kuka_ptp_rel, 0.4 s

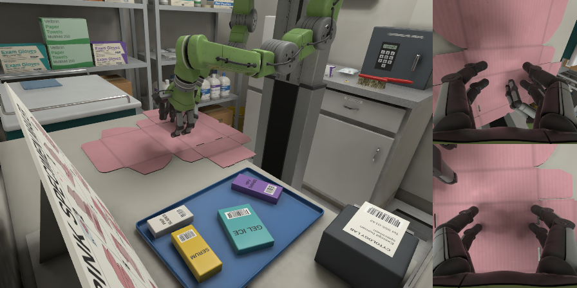R joints -27 -26 52 75 140 91 -88, 504 -42 906, 48 0 -88, -2 -100 -1, 90, tips 18 -53 147, 18 53 147, -18 54 146, -18 -53 147. L joints -5 10 44 47 163 122 -123, 575 51 952, 0 -42 -91, -1 -91 42, 60, tips 18 38 147, 18 -38 146, -18 -39 147, -18 38 147. Torso joints 804. Base. Camera 968 709 1279, -59 -67 -46, -77 64 5

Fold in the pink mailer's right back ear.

R: GRIP(89.5)
L: PTP_REL {A1 -1.96, A2 4.77, A3 -13.05, A4 7.42, A5 1.19, A6 -2.44, A7 2.78}
L: GRIP(60.5)
